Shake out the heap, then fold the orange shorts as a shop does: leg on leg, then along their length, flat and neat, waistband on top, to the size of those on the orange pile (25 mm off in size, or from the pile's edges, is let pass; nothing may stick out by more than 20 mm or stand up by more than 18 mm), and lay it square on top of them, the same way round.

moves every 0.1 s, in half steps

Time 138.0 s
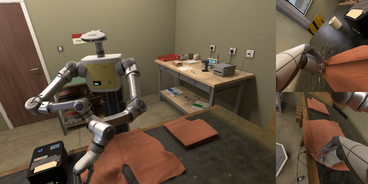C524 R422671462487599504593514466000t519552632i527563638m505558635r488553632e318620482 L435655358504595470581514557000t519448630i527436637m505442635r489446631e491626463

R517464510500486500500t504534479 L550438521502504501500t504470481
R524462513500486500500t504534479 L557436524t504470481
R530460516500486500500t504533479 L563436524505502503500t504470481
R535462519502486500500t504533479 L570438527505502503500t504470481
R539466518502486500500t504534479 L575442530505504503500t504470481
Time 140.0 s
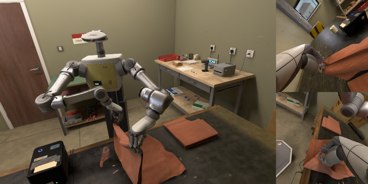C524 R453655473482598499598518504000t519552632i527563638m505558635r488552632e350608465 L492629379494597476584518551000t519448630i527436636m505442635r489446631e536622478

Rt504533479 Lt504470481
Rt504533479 Lt504470481
Rt504533479 Lt504470481
Rt504533479 Lt504470481
Rt504533479 Lt504470481
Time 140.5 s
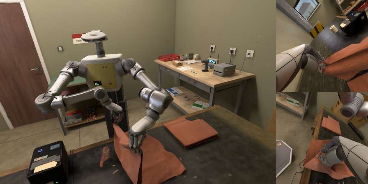C524 R453655473483598499598517504000t519553632i527563638m505558635r488552632e350608465 L492629379494597476584517551000t519448630i527436636m505442635r489446631e536622478

Rt504533479 Lt504470481
Rt504533479 Lt504470481
Rt504533479 Lt504470481
Rt504533479 Lt504470481
Rt504533479 Lt504470481
Rt504533479 Lt504470481
R503500505t504533479 L505498505498500500500t504470481
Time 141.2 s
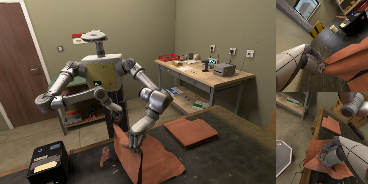C524 R453655473483598499598517504000t519553632i527563638m505557635r488552632e349608465 L492629379494597476584517551000t519447630i527436636m505442635r489446631e536622478

R514504509500498502500t504533479 L524504513497502503500t504470481
R526506513499496504500t504533479 L543512519495504505500t504470481
R533508517499494506500t504533479 L559518523496504507500t504470481
R537510518499494506500t504533479 L564522526496502507500t504470481
R537514518499494506500t504533479 L566526528496502507500t504470481
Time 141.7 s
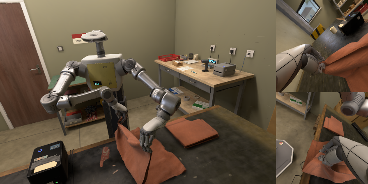C524 R460658476478598498597522508000t519553631i527563638m505557635r488552632e359607464 L505634383489595473585524548000t519448630i527436636m505442635r489446631e542625485

R539516518497494507500t504533479 L568530527494504510500t504470481
R539518518498492509500t504533479 L570534527494506510500t504470481
R539520520498492509500t504533479 L570540529494506512500t504470481
R539524520500492508500t504533479 L570546527494504512500t504470481
R537528518498494509500t504533479 L568552527493504512500t504470481
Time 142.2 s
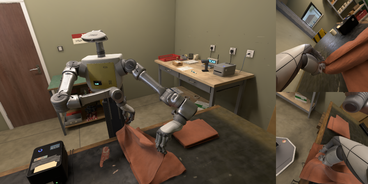C524 R471664480470595496594530515000t519553631i527563638m505557635r488552632e374607464 L522644390478592468584534543000t519448630i527436637m505442635r489446631e548630496

R535530517497494507500t504533479 L563560524493506512500t504470481
R533534517497494507500t504533479 L559566523493506512500t504470481
R530536516498494509500t504533479 L554570522493506512500t504470481
R526536514498494509500t504533479 L548572522494506512500t504470481
R524536513499494506500t504533479e546502512 L541568517494506512500t504470481
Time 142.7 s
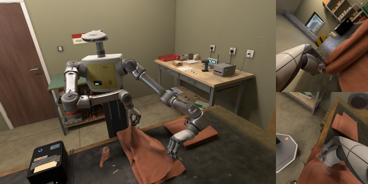C524 R479673483463593492591538519000t519553632i527563638m505557635r488552632e387609466 L536662395466587464581546535000t519447630i527436637m505442635r489446631e549634501

R519532512499496506500t504533479e541486507 L534562515494504510500t504470481
R516528509497496505500t504533479e540472503 L526556513496502507500t504470481
R514524509497496503500t504533479e537470502 L521550510t504470481
R510522508499498502500t504533479m501487493e531476503 L516546509499500502500t504470481
R508520508500498502500t504533479e528486506 L514542507t504470481
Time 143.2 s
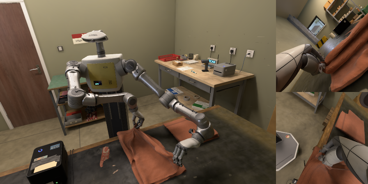C524 R483680485459591490588542521000t519552632i527563638m507557635r488552632e397604468 L543676397460583462579552533000t519447630i527436637m505442635r489446631e546635498

R507518504500498502500t504533479 L510536506499500502500t504470481
R505514505499498502500t504533479 L505530505t504470481
R503512505499498502500t504533479 L503526505498500500500t504470481
R501508504t504533479 L501518504498500500500t504470481
R499504504t504533479 L499508504t504470481
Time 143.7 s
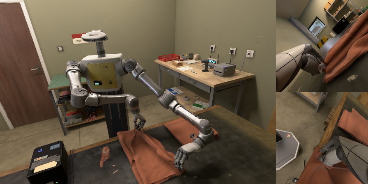C524 R485684485458590489587544523000t519552632i527563638m508558636r488552632e401604469 L544684397459582461578554532000t519447630i527436637m505442635r489446631e544633494

Rt504533479 Lt504470481
Rt504533479 Lt504470481
R499498502t504533479 Lt504470481
Rt504533479 Lt504470481
Rt504533479 Lt504470481
Rt504533479 Lt504470481
Rt504533479 Lt504470481
Rt504533479 Lt504470481
R497496503t504533479 L497492503t504470481
R494492501t504533479 L494482501t504470481
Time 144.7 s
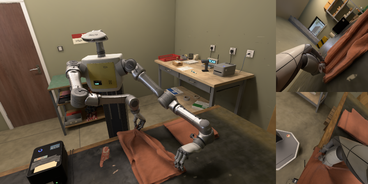C524 R485684485458590489587544523000t519553632i527563638m508559637r488552632e400604469 L544684397459582461578554532000t519447630i527436637m505442635r489446631e544633494

R492486500t504533479 L488472501500500498500t504470481
R489484498t504533479 L484466502501500498500t504470481
R487482497500500498500t504533479 L482464500t504470481
R486480495t504533479 L479462499500500498500t504470481
R485480495t504533479 L477460497500500498500t503470481
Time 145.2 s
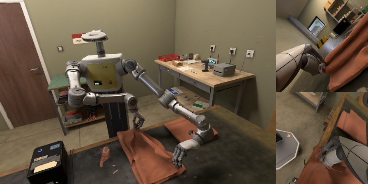C524 R482680484459590489588543523000t519553632i527563638m508559637r488552632e397602467 L541677396460583462579552532000t519447630i527436637m505442635r489446631e545636498

R483478496501500498500t504533479 L474456496501500498500t503470481
R480476494t504533479 L470452495t503470482
R478474493t504533479 L466450494501498498500t503470482
R475474491500500498500t504533479 L461446491501498498500t503470482
R472470492t504533479 L456442488501498496500t503470481
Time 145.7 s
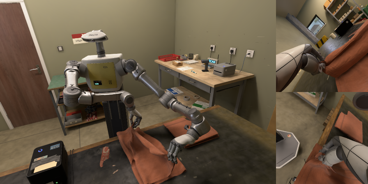C524 R478675482460591489588541523000t519553632i527563638m508559637r488552632e391599465 L535666394463585463580550534000t519447630i527436637m505442635r489446631e546637500

R467468489501500496500t504533479 L447438484501498496500t503470481
R458464487503500495500t504533479 L432430481503498495500t503470481
R451462483501502496500t504533479 L420424475503496493500t504470481
R448460481501502496500t504533479 L414424473503496493500t504470481
R453464484501500496500t504533479 L418432476503496493500t504470481
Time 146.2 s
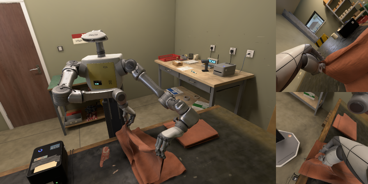C524 R469666479464593490590538523000t519553632i527563638m508559637r488552632e378594461 L519650389468588464581545537000t519447630i527436637m505442635r489446631e544635496

R462472488501500496500t504533479 L436446482503496495500t504470481
R478482495501500498500t504533479 L461466491501496496500t503470481
R498498500500498500500t504533479 L496494501499500502500t503470481
R516510507499498504500t504533479 L526518513494504508500t503470481
R530522514497498507500t504533479 L553542523494504512500t503470481
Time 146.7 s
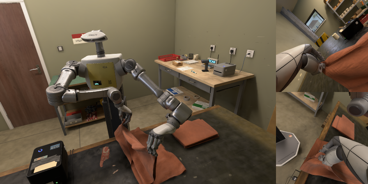C524 R464663476466593490590536524000t519553632i527563638m508559637r488552632e374593460 L510643386470588464582544538000t519447630i527436637m505442635r489446631e543634494

R539528518497498507500t504533479 L568558527494504512500t503470481
R543534519497498505500t504533479 L575566530494504512500t503470481
R541536519499498504500t504533479 L573570530494506510500t503470481
R537534518499498504500t504533479 L564568528494506508500t503470481
R532532515499498504500t504533479 L553562523496504507500t503470481
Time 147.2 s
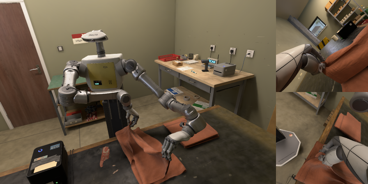C524 R475671480460591489588541525000t519553632i527563638m508559637r488552632e388597463 L528660392460583461578553532000t519447630i527436637m505442635r489446631e545637500

R526528513499498502500t504533479 L539554518497502505500t503470481
R519526512498498500500t504533479 L530548514499500502500t503470481
R514522509t504533479 L525544511499500502500t503470481
R512522509498500500500t504533479 L521542510t503470481
R512520507t504533479 L519540510t503470481
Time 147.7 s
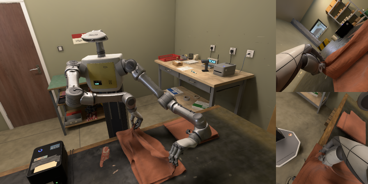C524 R480678482459590488587543526000t519553632i527563638m508559637r488552632e395601466 L536672395456580459576557530000t519447630i527436637m505442635r489446631e544637498

R512518507t504533479e518506508 L514538509500500500500t503470481
R510516506t504533479 L512534507t503470481
R505514505t504533479 L508532506t503470481
R503514505500500500500t504533479 L507528504500500500500t503470481
R503512505t504533479 L503522503t503470481
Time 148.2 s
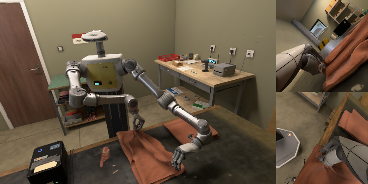C524 R483683483458590488586544526000t519553632i527563638m508559637r488552632e399603468 L540683396455580459576558530000t519447630i527436637m505442635r489446631e542635494

Rt504533479 Lt503470481
Rt504533479 L497500505500500500500t503470481
Rt504533479 Lt503470481
Rt504533479 Lt503470481
Rt504533479 Lt503470481
Rt504533479 Lt503470481
Rt504533479 L495494505t503470481
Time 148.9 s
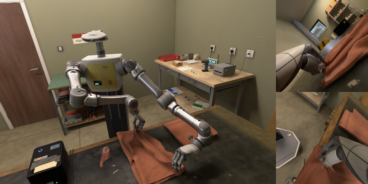C524 R483684483458590488586544526000t519553632i527563638m508559637r488552632e399604469 L541685396455579459576558530000t519447630i527436637m505442635r489446631e542634492

Rt504533479 L493492506t503470481
Rt504533479 L493494506t503470481
Rt504533479 Lt503470481
Rt504533479 Lt503470481
Rt504533479 Lt503470481
R499498502t504533479 L499494504t503470481
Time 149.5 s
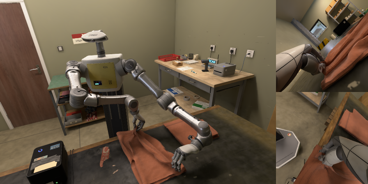C524 R483684483458590488586544526000t519553632i527563638m508559637r488552632e399604469 L540684396455579459576558530000t519447630i527436637m505442635r489446631e542635493

R501498506t504533479 L503494503t503470481
R502498508t504533479 L507492504t503470481
R502496510t504533479 L507492504t503470481
R500496508t504533479 L505492505t503470481
R500498508t504533479 L503494503t503470481
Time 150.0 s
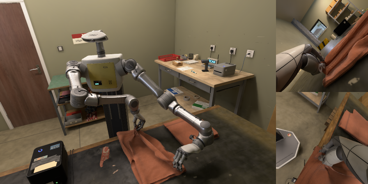C524 R484684485458590488586544526000t519553632i527563638m508559637r488552632e400604469 L542684396455579459576558530000t519447630i527436637m505442635r489446631e542633492

R499500506t504532480i492468485 L503494503t503471482i494529486
R499500504500502498500t502520489i494477490m498490494r500503500 Lt501483491i495522491m501507496r500498500
R499498502501502496500t499502499i496488495m498496497r500505499 L499494504t499502500i497510496m501500499r500494500
R499498502501502496500t498487503i498498498m499503499r500508499 Lt497515504i499502499m501495501r500491500
R499498502501502496500t498489504i498494498m500499499r501505500 Li499504498m500496501r500494500
